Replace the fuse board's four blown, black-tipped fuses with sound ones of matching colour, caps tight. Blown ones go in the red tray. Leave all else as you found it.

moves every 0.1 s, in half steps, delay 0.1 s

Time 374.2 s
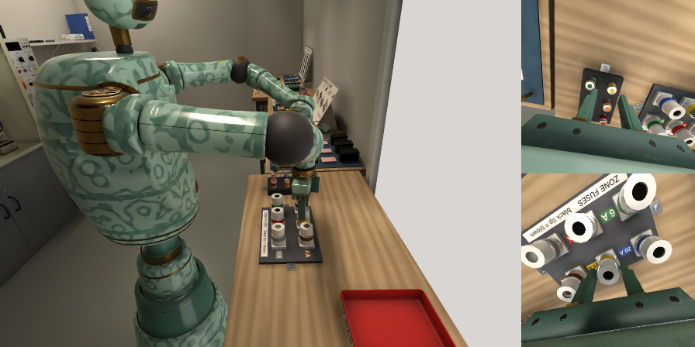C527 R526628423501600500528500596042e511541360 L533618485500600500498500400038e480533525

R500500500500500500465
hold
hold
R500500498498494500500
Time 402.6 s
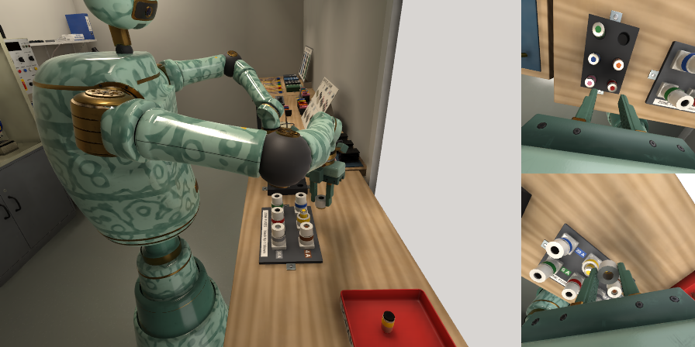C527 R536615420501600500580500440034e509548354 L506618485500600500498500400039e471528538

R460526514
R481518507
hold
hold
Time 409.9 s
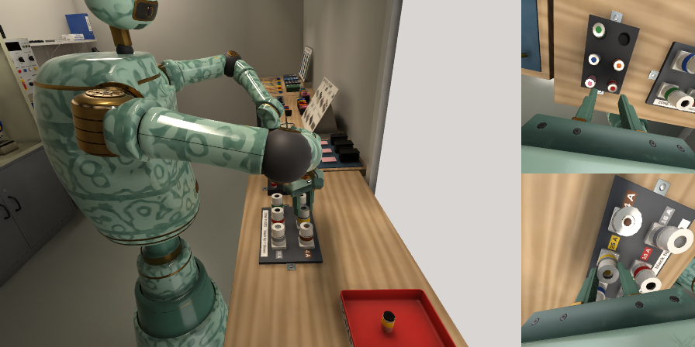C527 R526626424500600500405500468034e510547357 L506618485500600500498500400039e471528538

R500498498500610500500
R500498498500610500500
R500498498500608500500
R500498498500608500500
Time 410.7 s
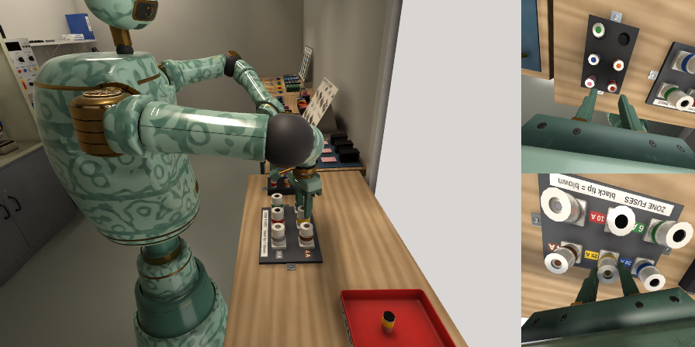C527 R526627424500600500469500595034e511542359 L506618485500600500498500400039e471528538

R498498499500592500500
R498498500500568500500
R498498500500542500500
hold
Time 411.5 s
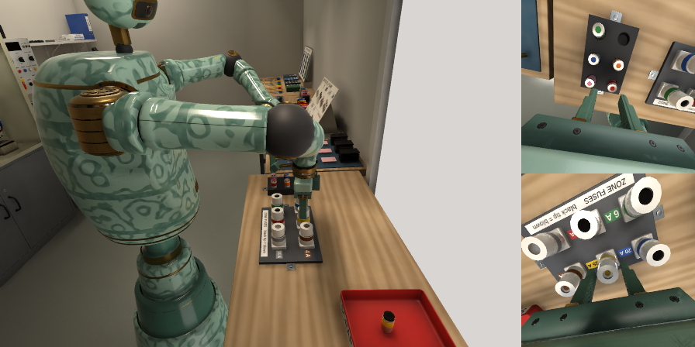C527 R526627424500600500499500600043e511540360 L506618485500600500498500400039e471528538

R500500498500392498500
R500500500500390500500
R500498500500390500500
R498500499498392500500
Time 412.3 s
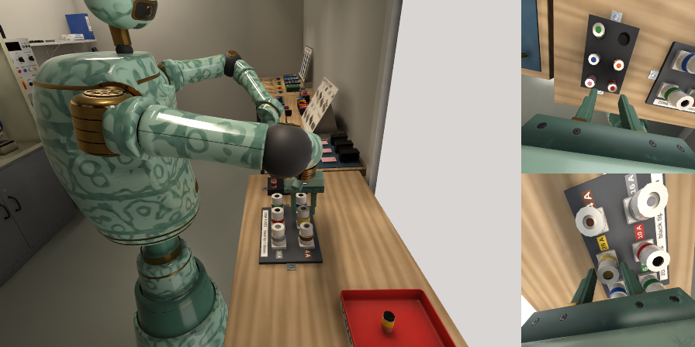C527 R526627423500600500401500488043e510547358 L506618485500600500498500400039e471528538

R498498500500392498500
R498500499500392500500
R500500498500390500500
R500500498500390500500
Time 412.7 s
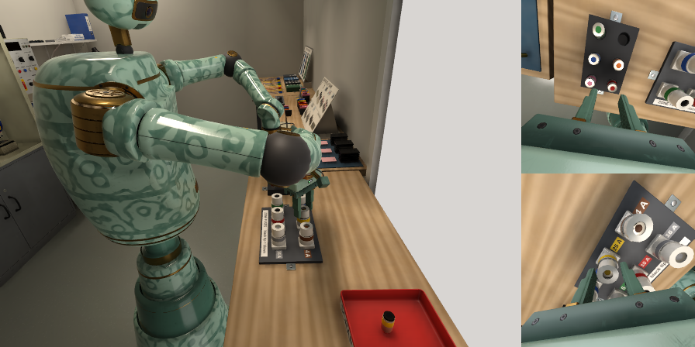C527 R526627423500600500434500425043e509549357 L506618485500600500498500400039e471528538

R500500500500392500500
R500500500500392500500e498506500
R498498500500392498500
R498498500500392498500
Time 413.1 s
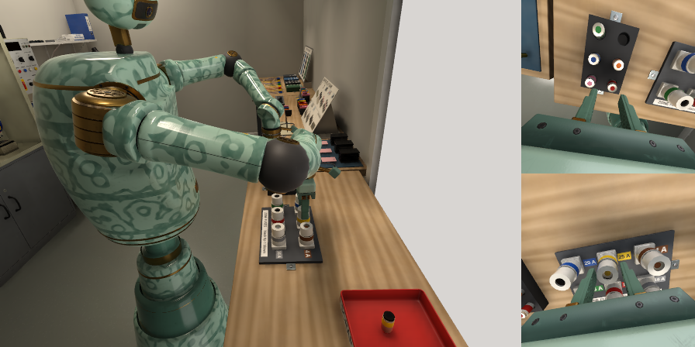C527 R526627423500600500512500401043e508552356 L506618485500600500498500400039e471528538

R498500500500394500500
R500500500500414500500
R500498498500446500460
R498500499500514500460
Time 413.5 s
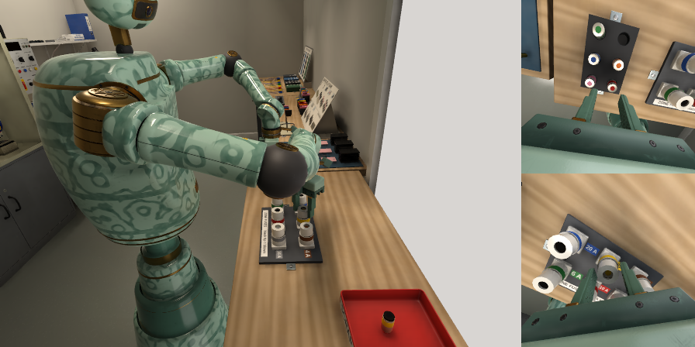C527 R526627424500600500576500434034e508555356 L506618485500600500498500400039e471528538

R500500500500578500466
R500500500500604500500
R500500500500608500500
R500500500500610500500
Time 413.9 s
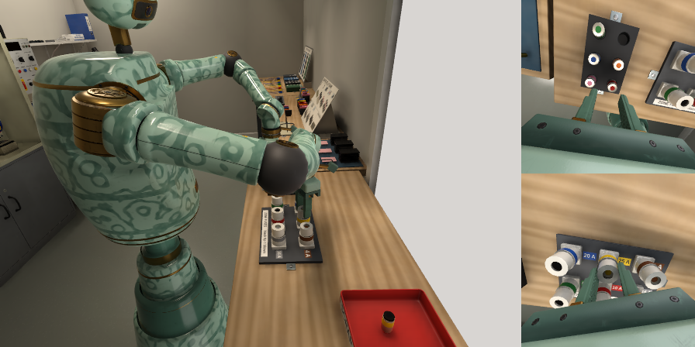C527 R526627424500600500526500404034e508553356 L506618485500600500498500400039e471528538

R500500500500610500500
R500500498500608500500
R500500498500608500500
R500500498500608500500
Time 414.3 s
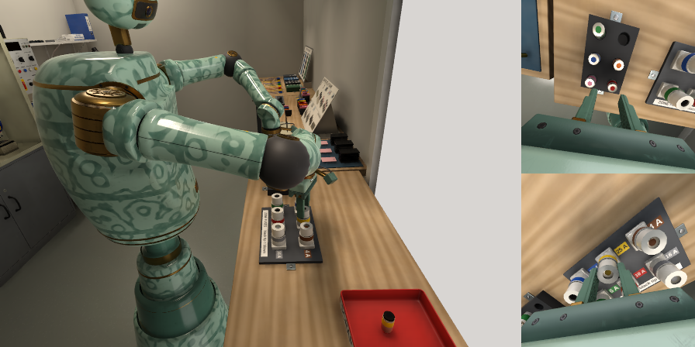C527 R526627424500600500437500422034e509550357 L506618485500600500498500400039e471528538

R500500498502608500500
R500500498502608500500e505480503
R500500498500610500500
R500500498500610500500
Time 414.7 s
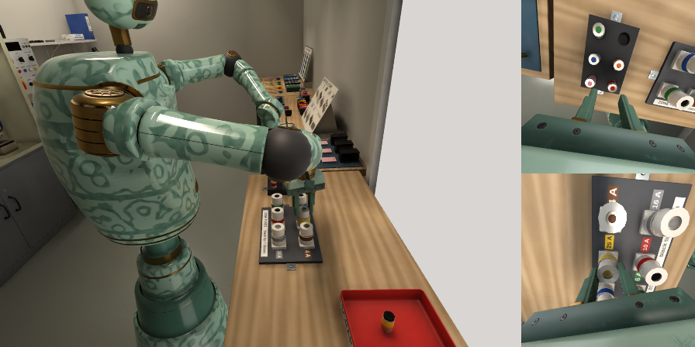C527 R526627424500600500401500483034e510547357 L506618485500600500498500400039e471528538

R500500498500608500500
R500500498500608500500
R498500499500608500500
R498500499500608500500
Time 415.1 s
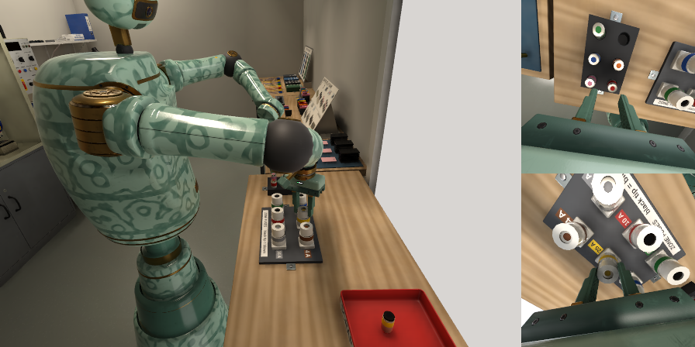C527 R526627424500600500429500570034e511543359 L506618485500600500498500400039e471528538

R498500499500608500500
R498500499500608500500
R498500499500610500500
R498500500502610500500
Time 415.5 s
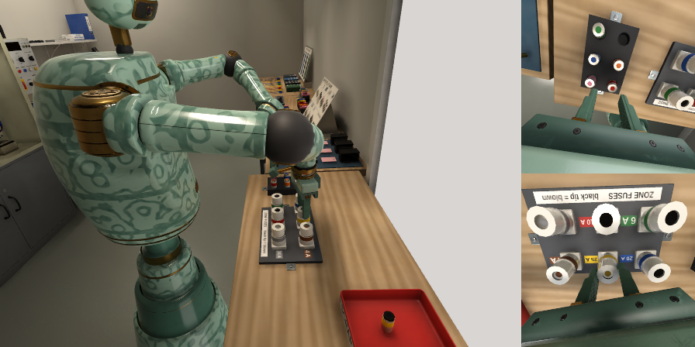C527 R526627423500600500504500600034e511540360 L506618485500600500498500400039e471528538

R498500500502602500500
R500498500500564500500
R500498500500522500500
hold
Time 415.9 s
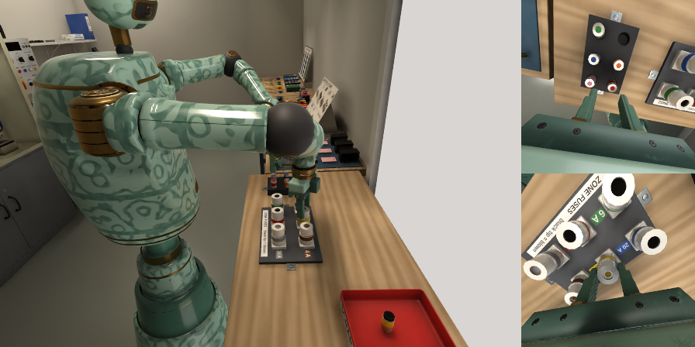C527 R526627423500600500548500588034e511538361 L506618485500600500498500400039e471528538

hold
R500498500500504500518
R498492500
R494468499502502500500
R484448500502496500500
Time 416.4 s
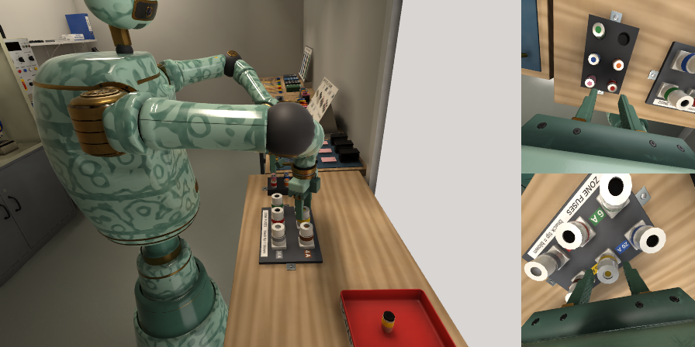C527 R526627424500600500550500587052e511538361 L506618485500600500498500400039e471528538

R449456502500482500500
R416480501498470500500
R418510501498470500500
R434532501500478500500
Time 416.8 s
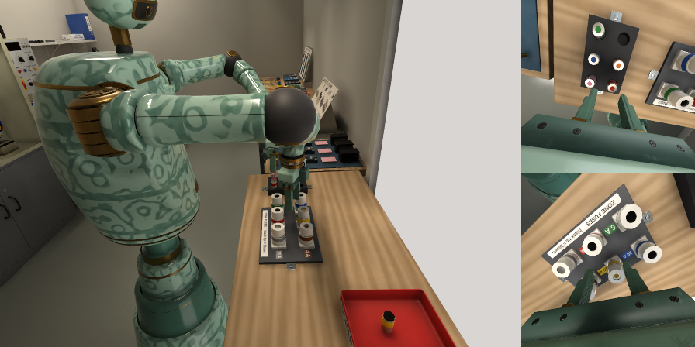C527 R515618424500600500539500592052e511532359 L506618485500600500498500400039e471528538

R463542500500488500500
R488540501
R498524500
hold
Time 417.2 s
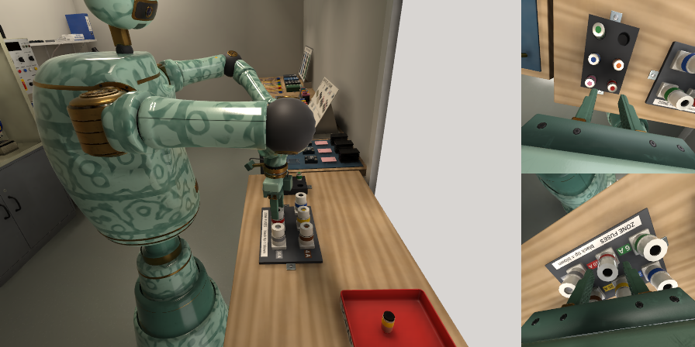C527 R506626424500600500528500596052e511537360 L506618485500600500498500400039e471528538

hold
hold
R500500498500500500460
R498500499500498500460
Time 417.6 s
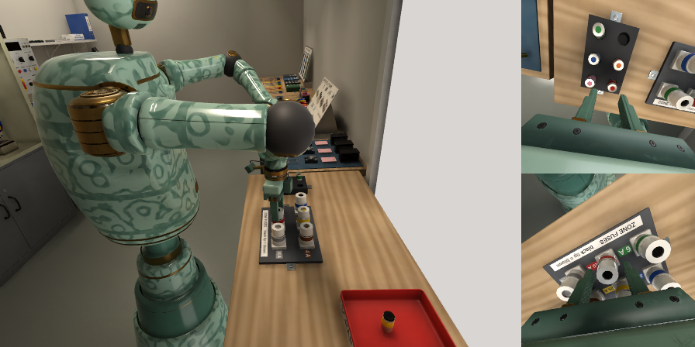C527 R506627424500600500528500596050e511538361 L506618485500600500498500400039e471528538

R498500499500494500465
R498500500500482500500
R498500499500444500500
R498498499500408500500
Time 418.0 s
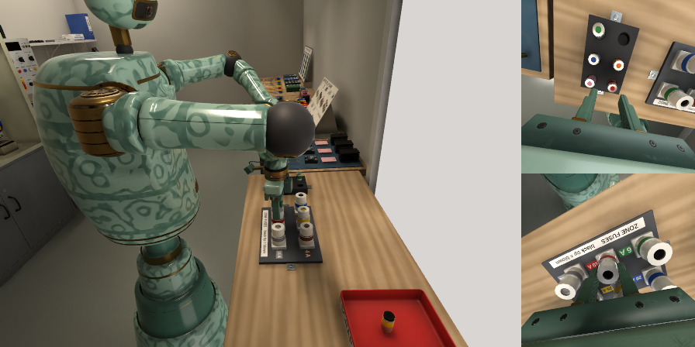C527 R506627424500600500517500599033e511538360 L506618485500600500498500400039e471528538

R498498499498394500500
R498498499498390500500
R498498499498390500500
R498500499498392499500
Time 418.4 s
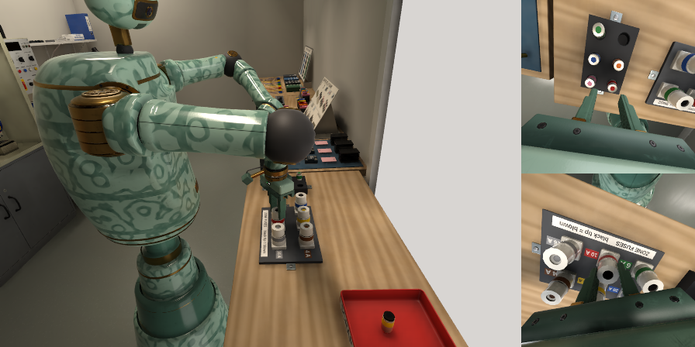C527 R506627424500600501440499580033e511540359 L506618485500600500498500400039e471528538

R498500499498392499500
R499498496498390499500
R499500496498390499500e500502500
R499500496498392499500
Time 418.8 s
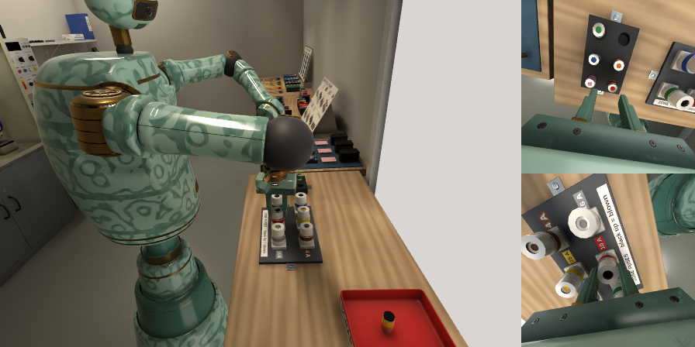C527 R506627424499600501400499499033e510543357 L506618485500600500498500400039e471528538

R499500496498392499500
R499498496497390497500
R499500496499390496500
R501500498500390498500
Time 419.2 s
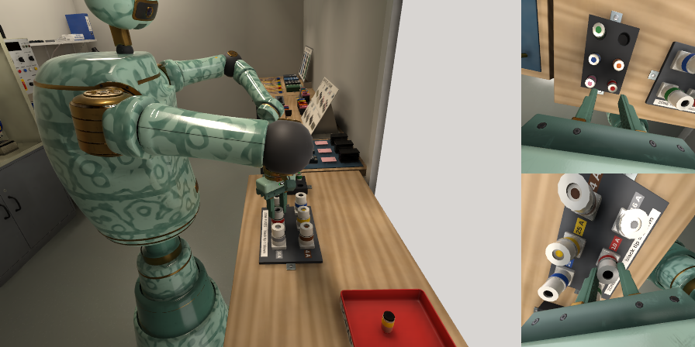C527 R506627424499600500434500425033e510545357 L506618485500600500498500400039e471528538

R501500498500392498500
R501500498500392498500
R501500498500390498500
R501500498500390498500
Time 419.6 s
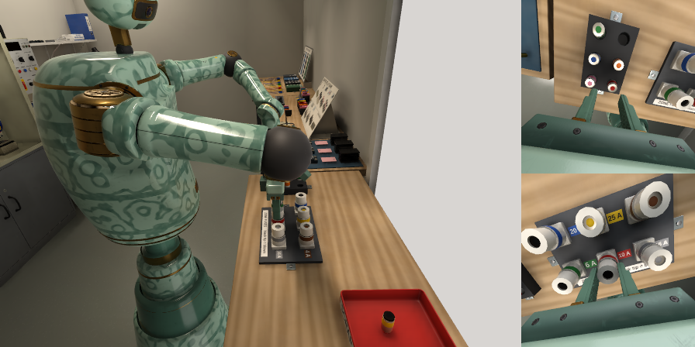C527 R506627424499600500501500400033e510547356 L506618485500600500498500400039e471528538

R501500498500392498500
R501500498500396498500
R500500500500414498500
R500500500500446498510
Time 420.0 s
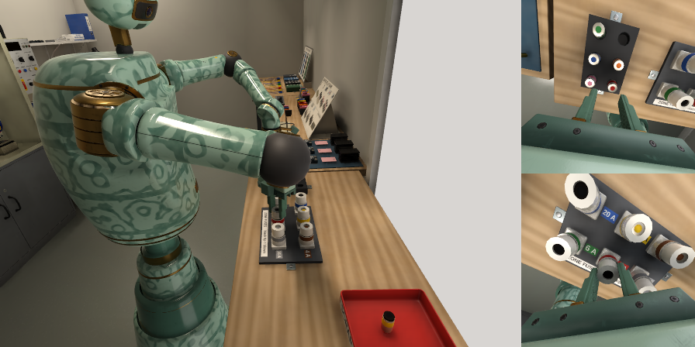C527 R506627424500600500577500436033e509549355 L506618485500600500498500400039e471528538

R500500500500514498500
R500500500502578500500
R500498500502604500500
R498498500500608500500
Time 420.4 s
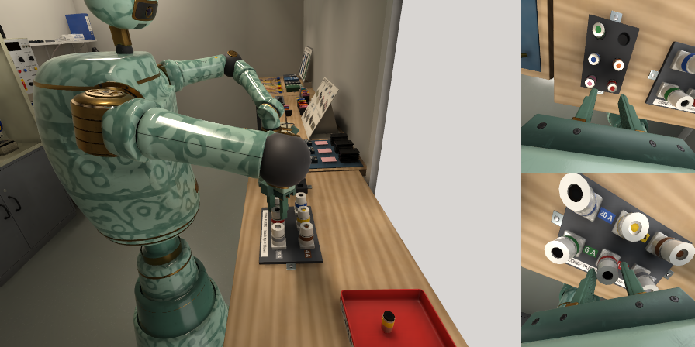C527 R506627424500600500545500411043e509548355 L506618485500600500498500400039e471528538

R498498500500608500500
R500498500500610500500
R500500500500610500500
R500500500500608500500
